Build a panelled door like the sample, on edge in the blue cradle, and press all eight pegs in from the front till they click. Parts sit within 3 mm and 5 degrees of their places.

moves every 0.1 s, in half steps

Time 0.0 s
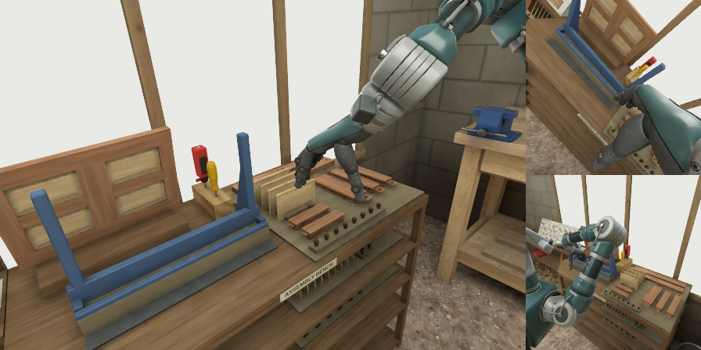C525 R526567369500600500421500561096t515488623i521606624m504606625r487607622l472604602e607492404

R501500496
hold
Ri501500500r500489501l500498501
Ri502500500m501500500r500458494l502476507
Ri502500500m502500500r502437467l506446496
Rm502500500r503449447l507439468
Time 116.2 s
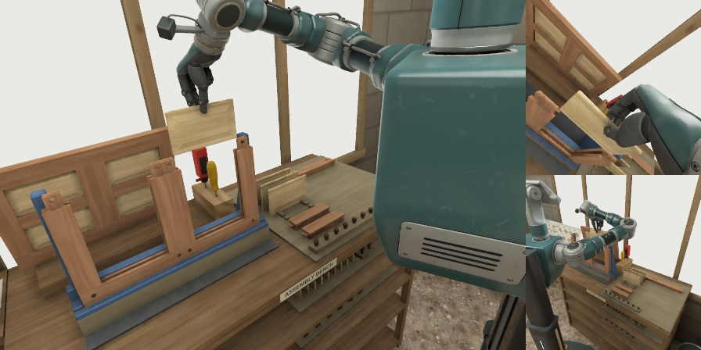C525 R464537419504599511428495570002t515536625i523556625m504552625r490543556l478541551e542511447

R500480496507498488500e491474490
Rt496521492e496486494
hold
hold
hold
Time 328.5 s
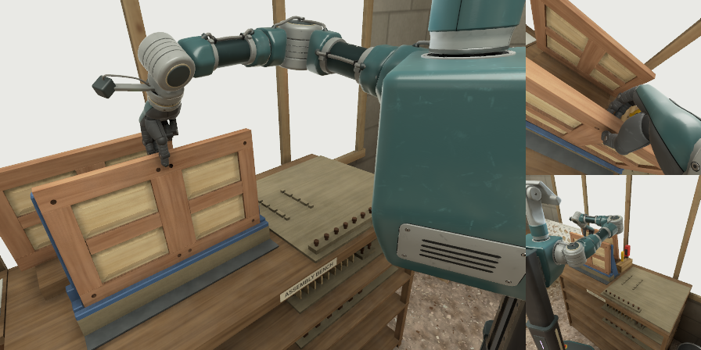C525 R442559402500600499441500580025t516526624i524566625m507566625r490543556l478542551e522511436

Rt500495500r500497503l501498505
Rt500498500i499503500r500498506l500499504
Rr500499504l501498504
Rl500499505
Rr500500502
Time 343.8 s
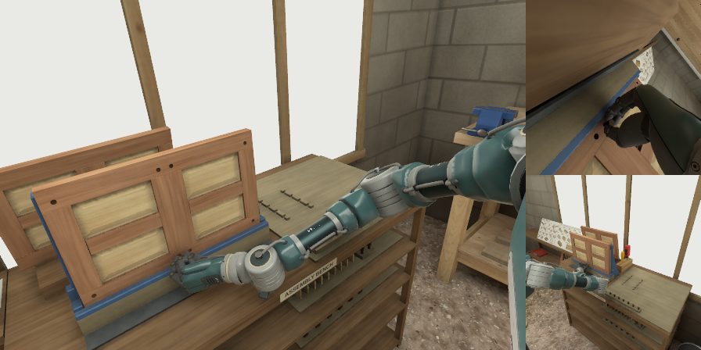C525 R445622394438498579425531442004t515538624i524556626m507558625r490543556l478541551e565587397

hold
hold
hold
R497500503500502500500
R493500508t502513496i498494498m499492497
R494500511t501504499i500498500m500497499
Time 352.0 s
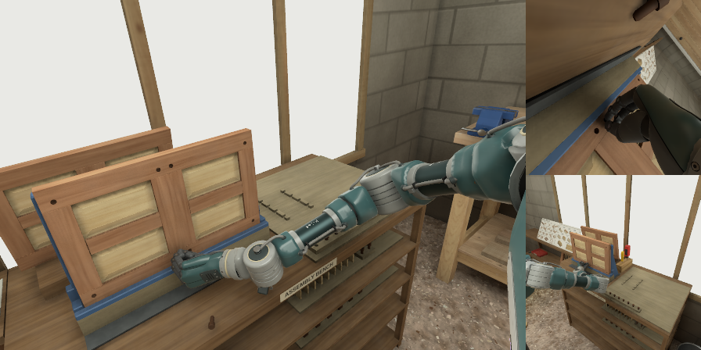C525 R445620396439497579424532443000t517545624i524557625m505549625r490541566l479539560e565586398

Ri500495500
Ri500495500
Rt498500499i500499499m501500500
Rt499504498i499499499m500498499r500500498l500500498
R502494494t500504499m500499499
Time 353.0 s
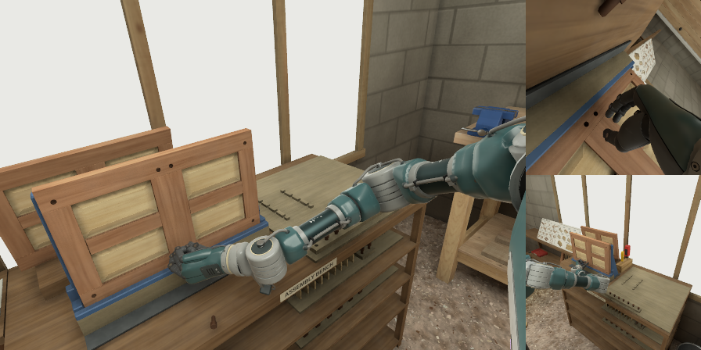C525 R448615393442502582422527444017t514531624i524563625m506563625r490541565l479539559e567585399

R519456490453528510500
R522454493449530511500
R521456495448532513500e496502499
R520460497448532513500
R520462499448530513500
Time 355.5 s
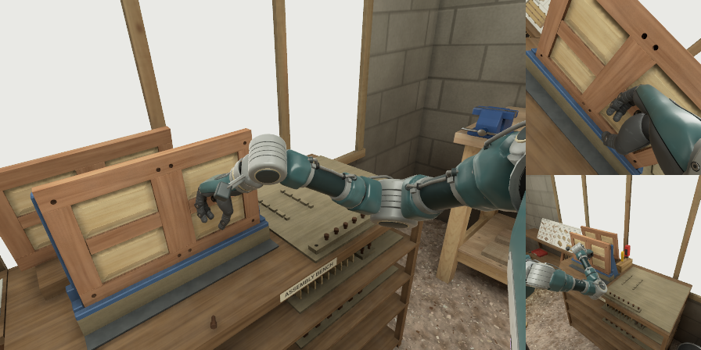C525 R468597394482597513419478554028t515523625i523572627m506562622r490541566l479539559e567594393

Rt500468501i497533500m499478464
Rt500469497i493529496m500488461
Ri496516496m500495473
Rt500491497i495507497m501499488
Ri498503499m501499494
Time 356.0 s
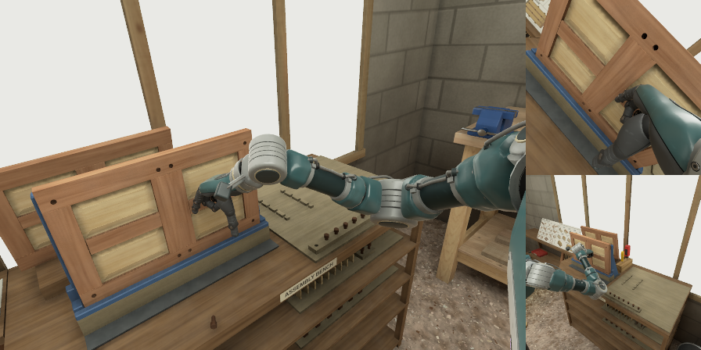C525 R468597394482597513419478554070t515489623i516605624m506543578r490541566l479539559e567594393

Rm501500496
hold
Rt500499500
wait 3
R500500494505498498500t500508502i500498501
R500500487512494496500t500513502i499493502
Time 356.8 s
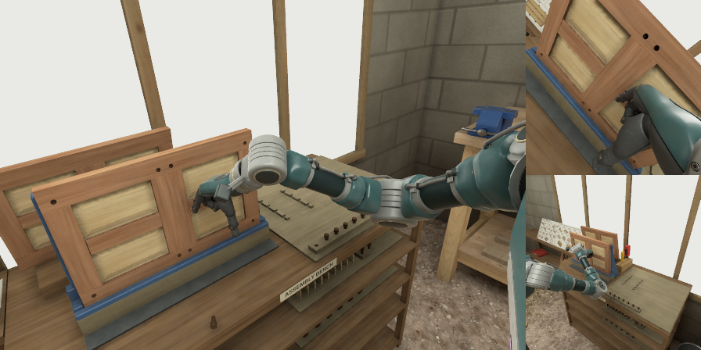C525 R468597394482597514419478554071t515489623i515606624m506544575r490541566l479539559e567594393

R498502476520490492500t500516501i499489501
R497506467528486489500t500512500i500488501
R498514461535484487500t500510500i500491500
R498522459537482486500t500511500i500490500
R498530454537482486500t500514500i500490500
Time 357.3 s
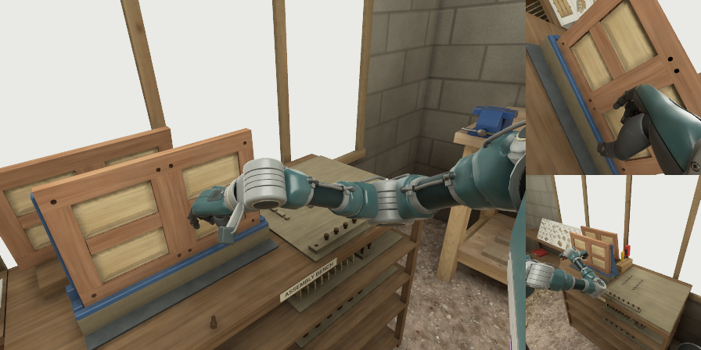C525 R467600386489591540410474534038t515512625i515586626m506544575r490541566l479539559e564593393

R497536452537482488500t500512500i500491500e488502493
R497542450537482488500t500510500i500490500
R497548450535482485500t500508500i500489500
R499554451535482485500t500507500i500487500
R499558451537482486500t500503500i500493500
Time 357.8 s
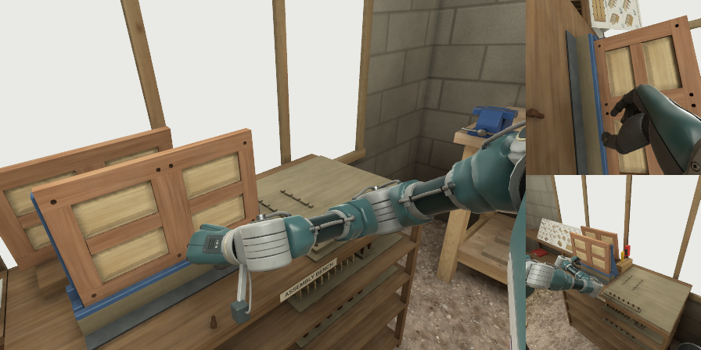C525 R466612375491574566403479510016t515526625i515570626m506543575r490541566l479539559e560595389

R499562451537482486500i500495499
R499564452537482486500t501510497i501489497m500500498r500500499l500500499e484512479
R500566455537482486500t500501500i500498500m500500499r500500501l500500501e485510482
R498566459535482485500
R499564463533482487500m500500501l500500501
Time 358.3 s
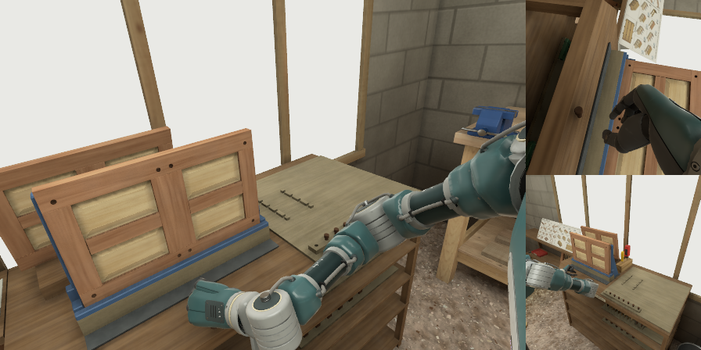C525 R466628365487550586401492489011t515528624i515565626m507543574r490541566l479539560e557599383

R499558468529484490500
R502544477524488492500
R502528484515492495500
R501514492508496496500
hold
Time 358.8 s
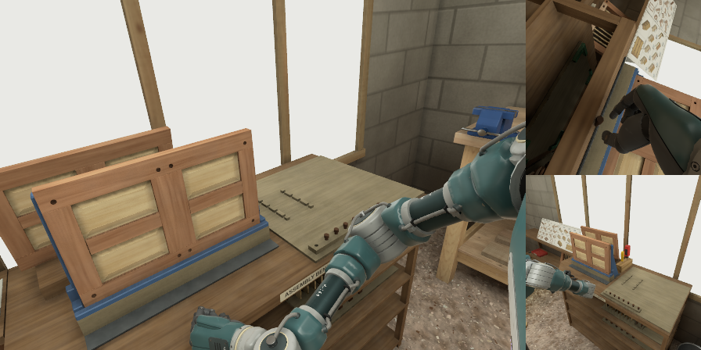C525 R466636361482537591402500480012t515527625i515566626m507543574r490541566l479539560e555602379

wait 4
R500500500
hold
hold
hold
R501502498
R501506498
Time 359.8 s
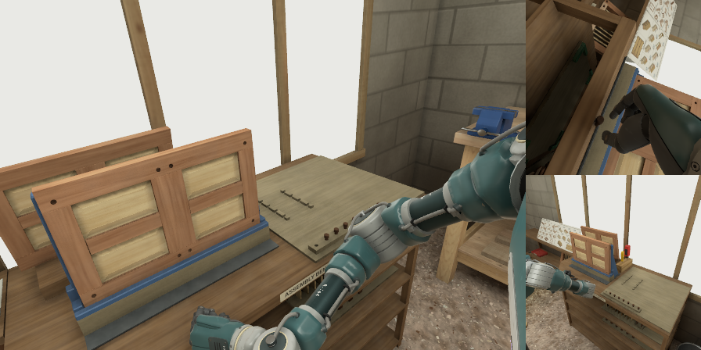C525 R465636361482537591402500481012t515527625i515566626m507543574r490541566l479539560e555602379

R503510499
R501510498498500499500
R500510500
R501510498
R501510498
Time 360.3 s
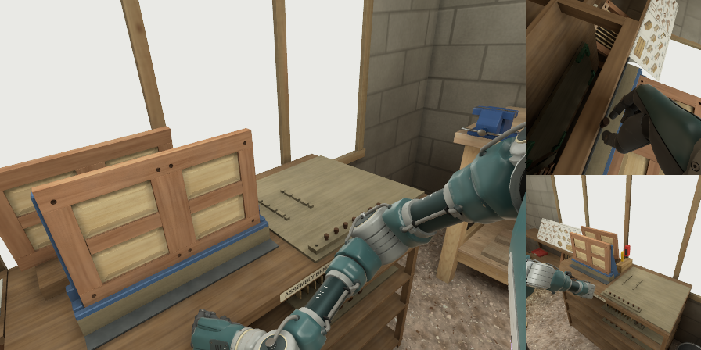C525 R466639361482538591402500481012t515527625i515566626m507543574r490541566l479539560e556603379

R501508498
R501506498
R501506496
hold
R501502496
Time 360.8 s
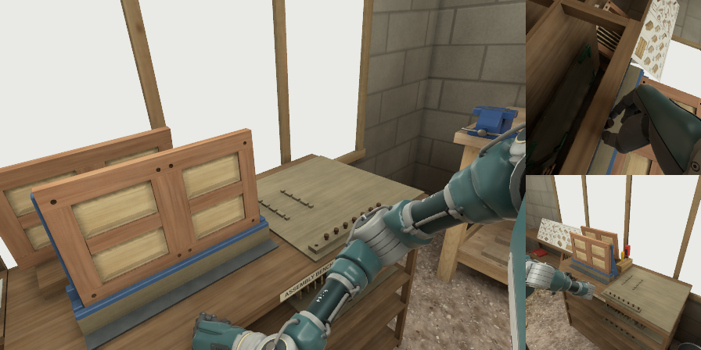C525 R466641361482538591402500481012t515527625i515566626m507543574r490541566l479539560e556603378

R501502498
hold
hold
Rt500504500i500497500
Rt500507500i500494500
Ri501494500
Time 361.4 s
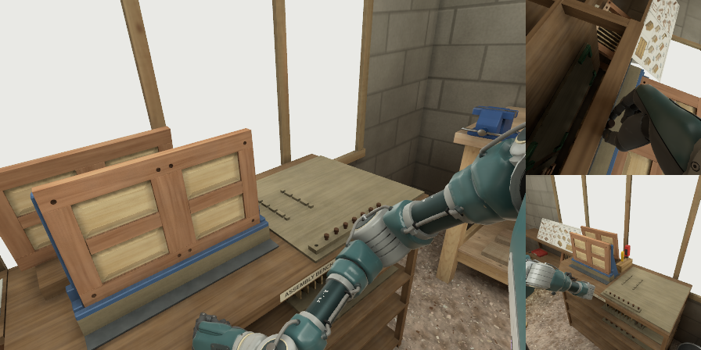C525 R466641361482538591402500481006t514532625i515562626m507543574r490541566l479539560e556603378

Rt501506500i501493500
Rt501506500i501493500
Rt500502499i500497499
Rt501507498i501492497m500500499r500500499l500500499
Rt501512496i502488495m500500497r500500497l501500497
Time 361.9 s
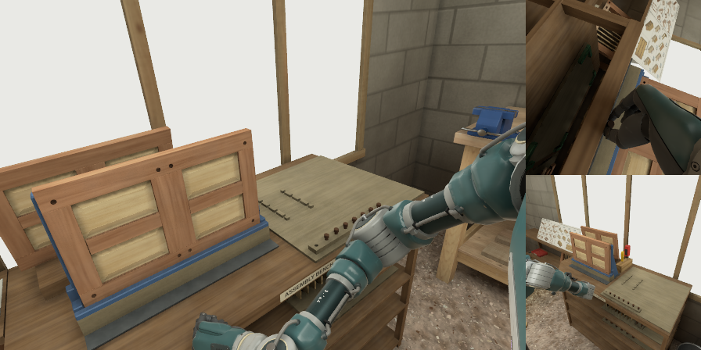C525 R466641361482538591402500481002t514534625i516559626m507544574r490541566l479539560e556603378

Rt501508497i501492497
Rm500500497r500500497l501500497
Rm500500497r500500497l501500497
R499496497m500500497r500500497e496494505
R499490497e495492507
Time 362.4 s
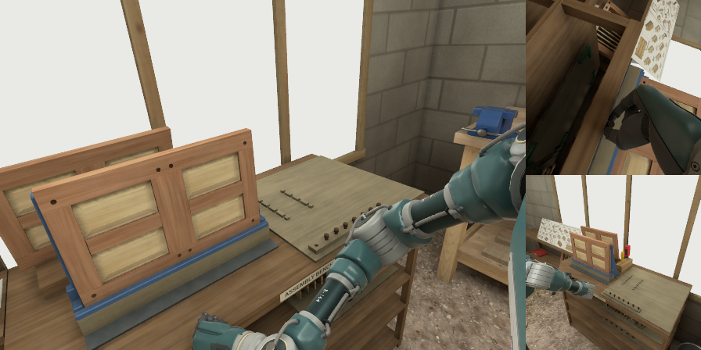C525 R465641361482538591402500481002t514535624i516559625m507544569r490540561l480539555e556603378

R501484498m500500497r500500497l500501498
R501480498
R501476498
R501476498m500501498r500501499l500501499
R501484498
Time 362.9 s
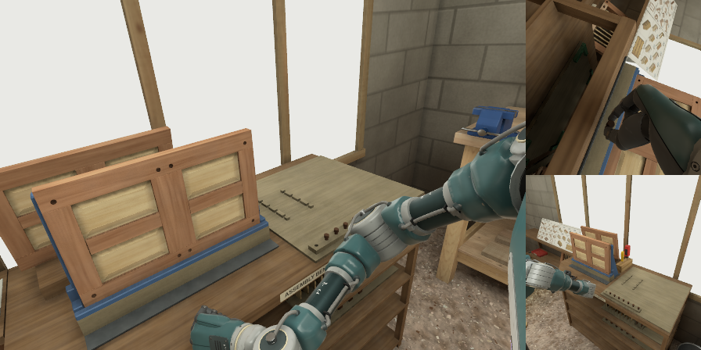C525 R466636361482538591402500480002t514535624i516559625m507545566r490541559l479540553e555601380

R501494498
Rm500500499r499501499
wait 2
R505496504496498499500
R510490512491498496500
R521482529481496493500
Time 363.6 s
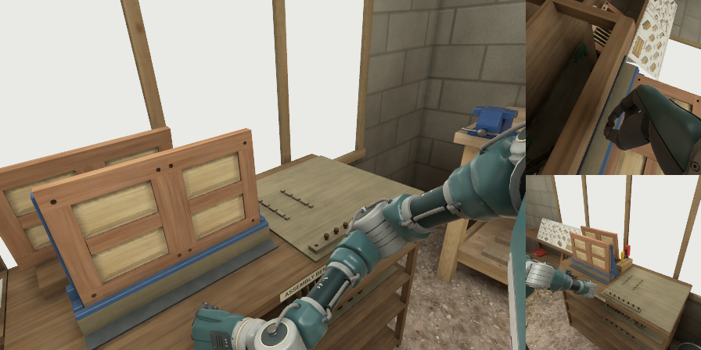C525 R467635363482541589402501480002t514535624i516559625m507545565r490542558l479541552e557600382

R531476542472494489500
R543470557466492487500e564450573
R552468562463492486500e576438577
R559470565461492483500t502509497i502491497r500501499l500501499
R563472566461492483500t502509498i501492498
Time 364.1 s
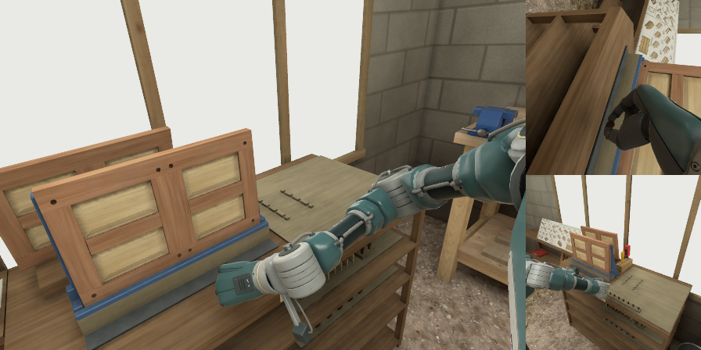C525 R478629377483568571404505472002t514535624i516558625m507545565r490542558l479541552e575588399

R565474567461492483500t502510497i502490497m500500499
R565478565461492483500t502512497i502489496
R568482564461492485500t501513496i502487495m500500499r500500499
R570484565461492485500t502514496i502486495m500500499
R572486565463494484500t502516494i502484494l500500499
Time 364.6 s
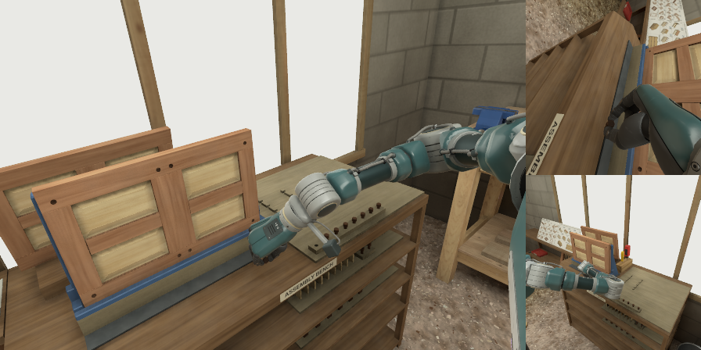C525 R496624394489590542408506462001t515535624i516558625m507545564r490542557l478542551e600567410

R570490565463494484500r500501499
R571494563461494483500
R571496561459492485500
R569500556459492485500
R564506552459492485500
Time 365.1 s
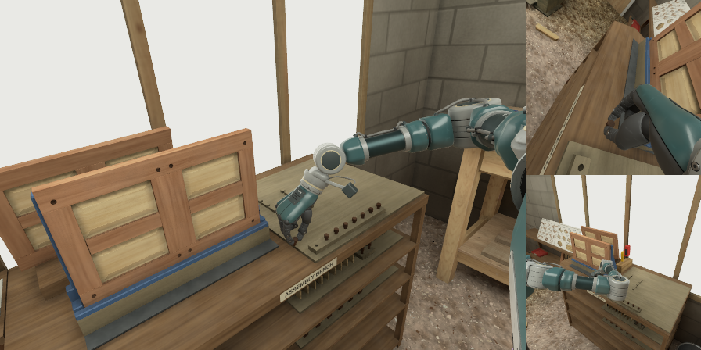C525 R515623410501600509411504455001t515535624i516558625m507545563r490543556l478542551e614556410

R558508545461492483500
R551508536465492485500
R538508525472492489500t502514496i503486495
R525506514481494493500t501509498i501491497m500500499
R513502505491498496500t501507498i501493498
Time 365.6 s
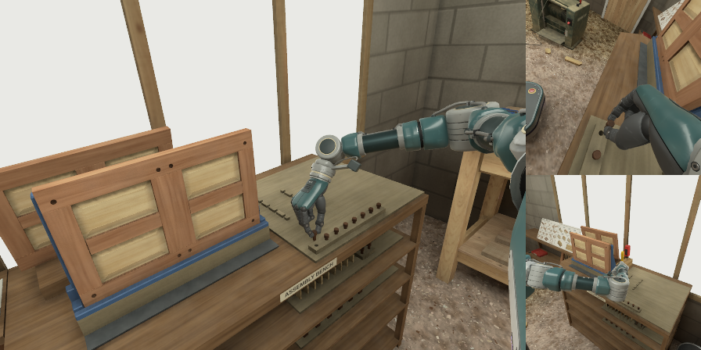C525 R528626418511597481414500448002t515535624i516558625m507545563r490543556l478542551e613558410

R504500500m500500501r500500501l501500501
R501500498501500498500
Rr500499501
hold
hold
R501502496
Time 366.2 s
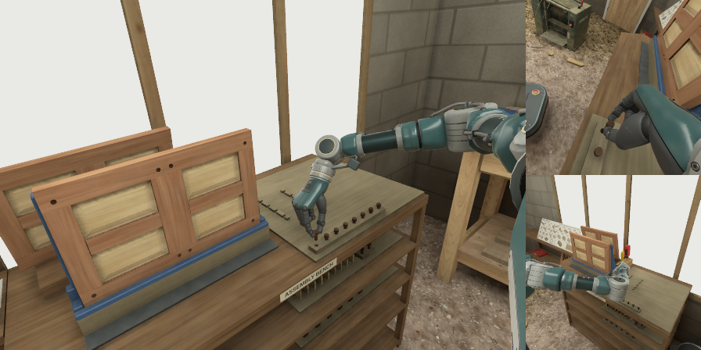C525 R528626418512597480414500448002t515535624i516559626m507545564r490542557l479542552e612558410

R503506497
R503510497
R503510497
R503510497
R501508496
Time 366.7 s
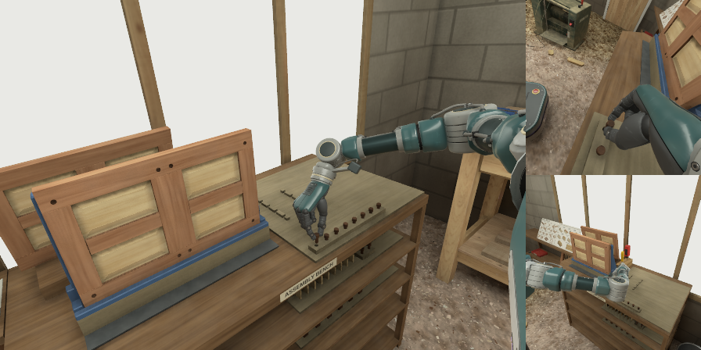C525 R529628418512597480414500448002t515535624i516559626m507545564r490542557l479542552e612559410

hold
R499502497
R499504497500500500500
R499504497
R499502497
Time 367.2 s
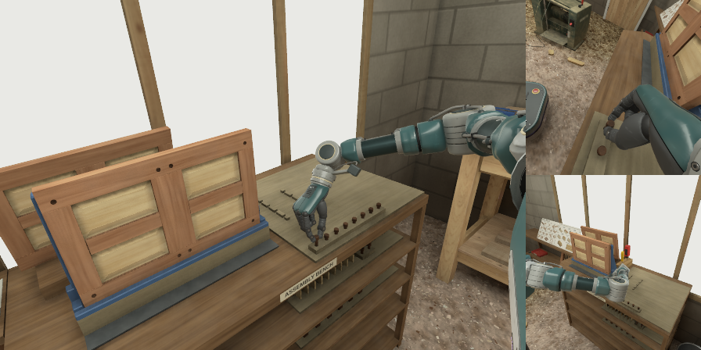C525 R528630418512597479415500448002t515535624i516559626m507545564r490542557l479542552e611560410

R499502497
R501502498
R501504498
hold
R501504496
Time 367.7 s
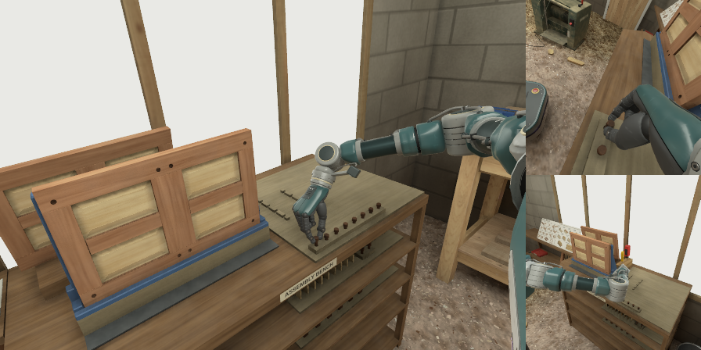C525 R528631418512597479414500448002t515535624i516559626m507545564r490542557l479542552e611560410

R501504496
R501506496
hold
R501502498
hold
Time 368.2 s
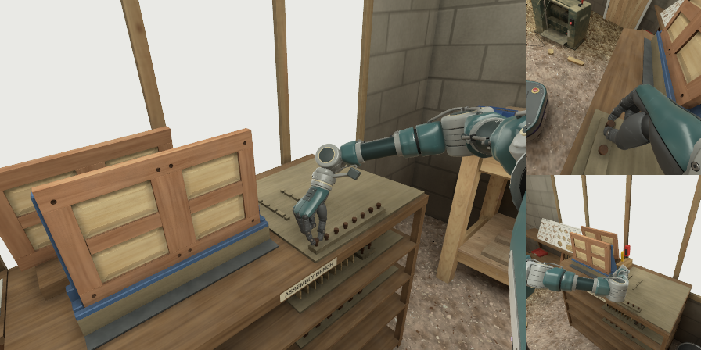C525 R528632418512597479414500448002t515535624i516559626m507545564r490542557l479542552e611561410

hold
R500502496
R500504496500498500500t501505498i501494498
Rt500502500i500498500
Rt500499500i500501500
Rt500499500i500501500
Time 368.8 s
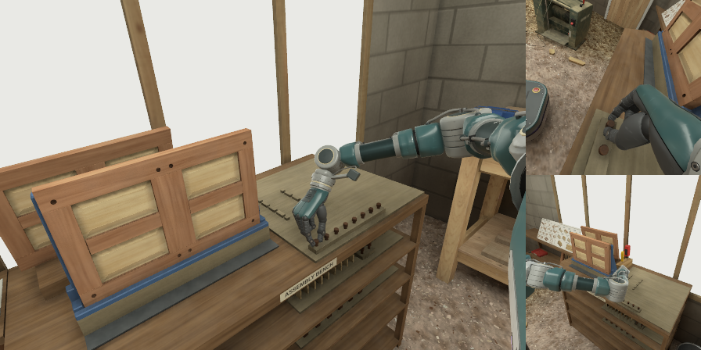C525 R528633418513597479415500447003t515534624i516560626m507545564r490542557l479542552e610561410

Rt500498500i500502500
Rt500498500i499502500
Rt500495500i499506500m500499501r500499501l500499501
Rt500495500m500498504r500500502l500498504
Rm500499503r500498506l500499503
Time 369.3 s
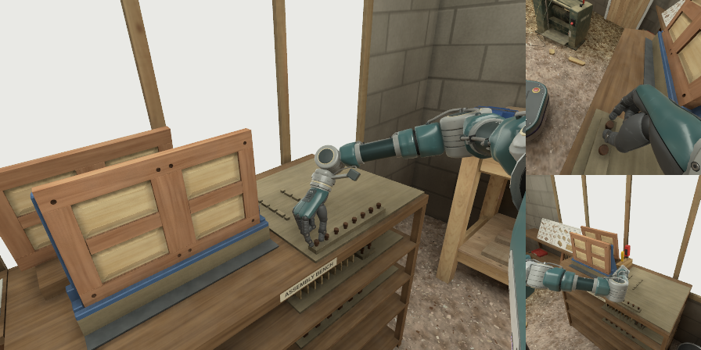C525 R528633418513597479415500447010t514529624i515565626m507544565r490542558l478540553e610561410

Rm500498505l501498503
Rt501499500m499500506r500500504l501498503
Rr500500502
Rm499501504r500500502l500500502
Rr500500502
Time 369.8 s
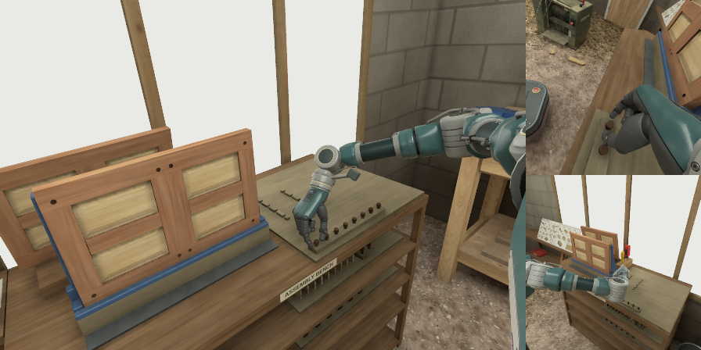C525 R528633418513597479415500447013t515527624i515567626m506543573r490540565l479538558e610561410

Rr500500502l500500501
Rl500500501
hold
R499492497l500501501
R499484497t500498500i500501499
R501484496504500501500t500493500i500507499
R501488496507498505500t500493500
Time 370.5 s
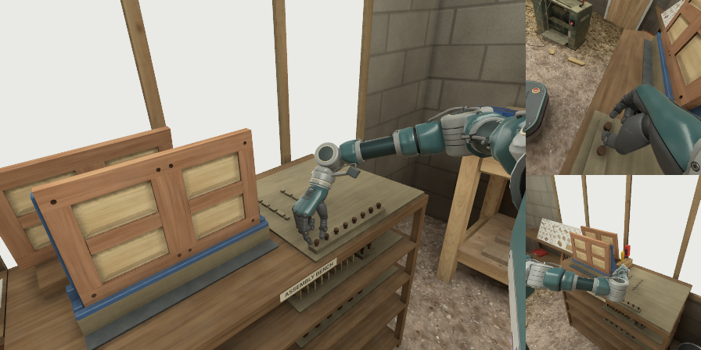C525 R528631418512597480415500447016t515525624i515568625m506543574r490540566l478539559e611560410

R502488494512494509500
R504484495517492511500
R504482495520490514500t500499500
R504482495519490513500
R502488494514494509500
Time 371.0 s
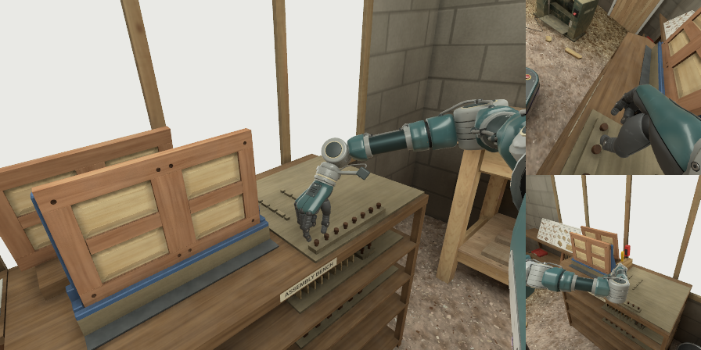C525 R528627418503600495419500441024t515520624i515574625m506543574r490540566l478539559e617557409

R501492496511496506500
hold
R501496496
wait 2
Ri500501500
Rt500496501i500505502m500500505
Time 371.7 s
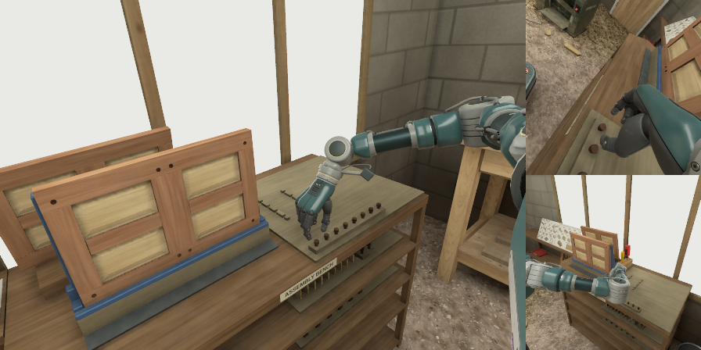C525 R529626418501600500420500440024t515520624i515574625m506543574r490540566l478539559e619555408

Rt500487501i501515502m499504521
Rt500477500i504523500m499526542
Rt500474498i507521498m500549543
Rt500480498i506516498m501557528
Ri505509498m501536508
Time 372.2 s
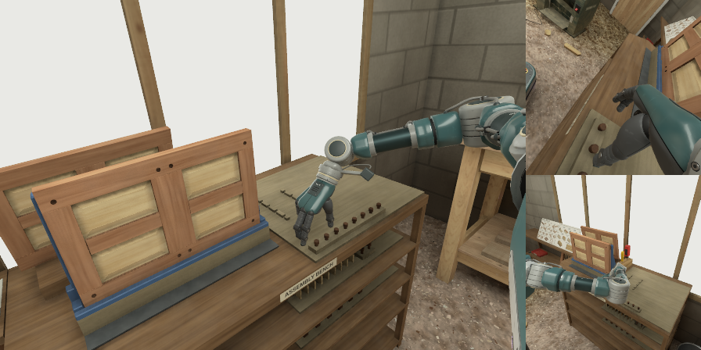C525 R529626418501600500420500440094t515490623i522603625m506595626r490540566l478539559e619555408

Rm501519501
hold
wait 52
Rt500504501i500497501m500499500
Rt500512502i500489502m500493500
Rt500517502i500484501m500488500
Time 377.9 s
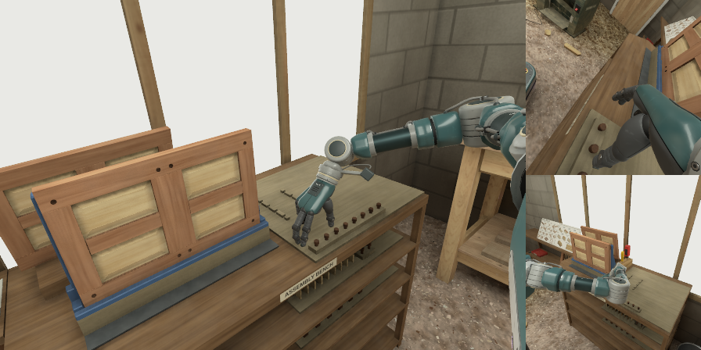C525 R529626418501600500420500440096t515492624i524602625m506604626r490540566l478539559e619555408

Rt500514501m500489500
Rt500511500i500491500m500489500
Rt500509500i500496500m500488500
Rt500506500i500495500m500489500
Rm500495500
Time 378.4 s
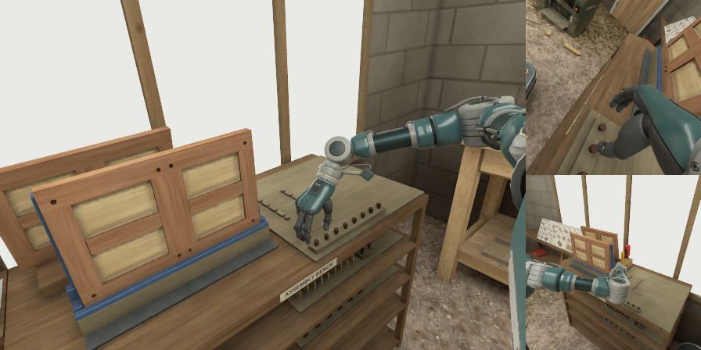C525 R529626418501600500420500440059t515511625i524586626m506585626r490540566l478539559e619555408

Ri500496500m500497500
Rt500501500i500499500
Rt500499500m500499500
Rt500501500i500499500m500498500
Rt500507499i499496500m500496499r500500498l501500499
R499500497t500502500i500497500m500497500r499500500l501500500
R501502498501502503500t500506500i500493500m500492500
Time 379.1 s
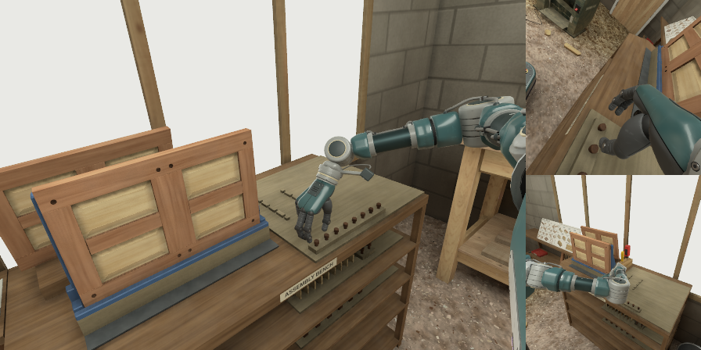C525 R528627418501600500420500440049t515515624i524580626m506579625r490540565l479539559e619555408

R501504498t500509500i500489500m500488500r500500501l500500501
Rt500511500i500488500m500488500
R501504496t500510500i500494500m500495500
R501504496t500503500i500494500m500496500
R501506496i500499500m500499500
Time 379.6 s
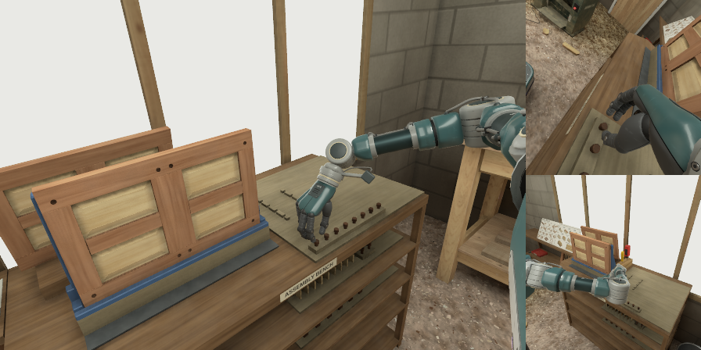C525 R529628418500600500420500441025t515527625i524568626m506567625r490540566l479539560e619555408

R501506498t500504499i500496499m500496499r500500499l500500499
R501506498t500501500i500499500m500499500r500499500l500500499
R501504498t500505499i500496499m500498499r500500499
R501506496t500499500i500500501m500501500r499500500
R501506496t500500501i500500501r500500501l500500501e497494503
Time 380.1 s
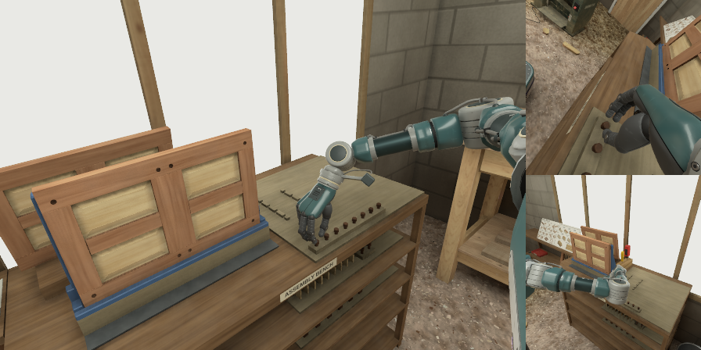C525 R529630418500600500420500441020t515529624i524564626m506564625r490540566l479539559e619556408

R499510497t500499500i500501500r500500501e495498502
R498510499
R501512496
R501510496
R501506496
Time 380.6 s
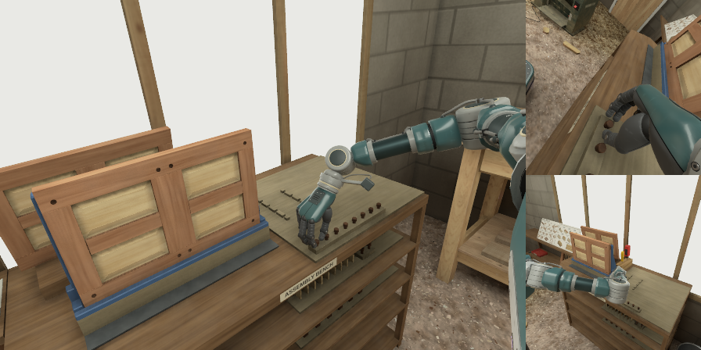C525 R529633418500600500420500441021t515529624i524565625m506565625r490540566l478539560e618556408

hold
Rt500504500i500496500m500496500
hold
Ri500496500m500496500
Rt500503500i500495500m500496500
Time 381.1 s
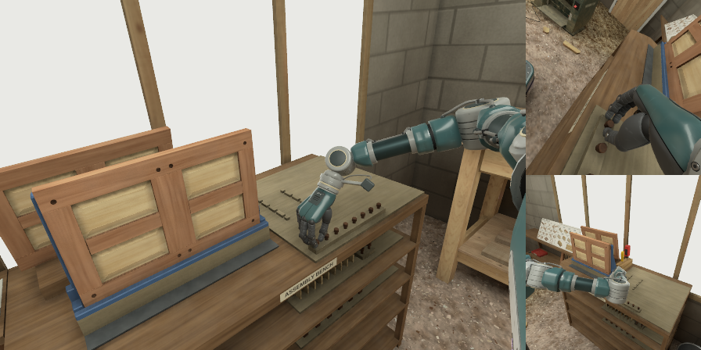C525 R529633418500600500420500441013t515533624i524560625m506561625r490540566l478539560e618556408

Rt500503500m500496500
Ri500495500m500496500
Rt500503500i500495500m500496500
Rt499500500i500499500m501500500
Rt500506498i499498499m500498499r500500499l501500499
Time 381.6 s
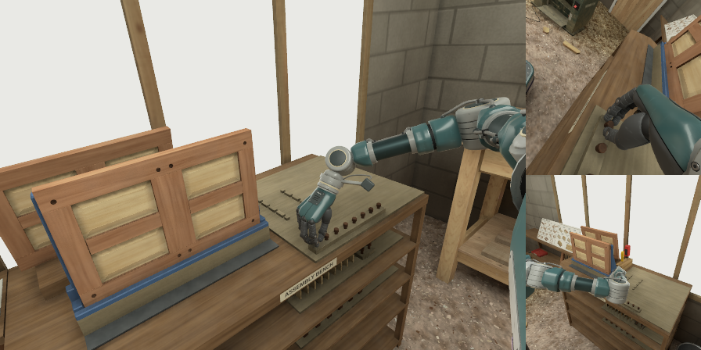C525 R529633418500600500420500441008t515533624i524556626m507557625r490540566l478539560e618556408

Rt501512496i499496498m500496498r500500497l501500497
Rt502514495i498494497m499494497
Rr500500497l501500497
Ri498494498m499493497r500500497l501500497
Ri499493498m500493497r500500497
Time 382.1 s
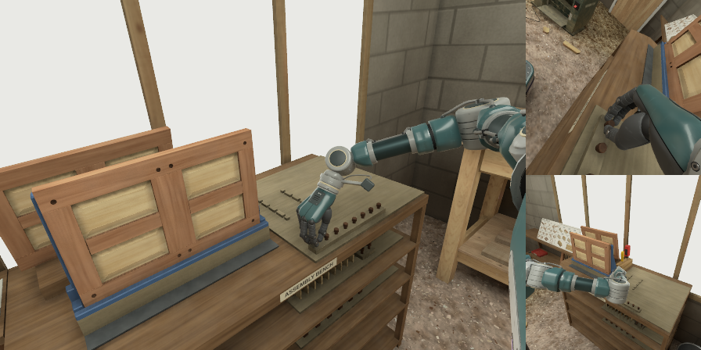C525 R529633418500600500420500441005t516537623i523556625m506557625r490540562l479539555e618556408

R499494497r500500497l500500498
R501488498r500500497l500500498
R501478498
R501468498t500511497r500501497l500501498
R490468492509498504500
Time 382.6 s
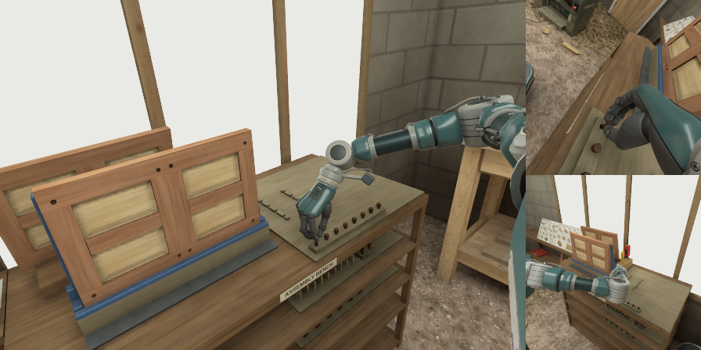C525 R529628418499600501420500441005t516536624i524555625m506557625r490540558l479540552e619555408

R475474482520496510500
R450478468532494516500
R426476457545492523500t500512496r499501499l500501499
R410478449552492528500
R405484445550490527500
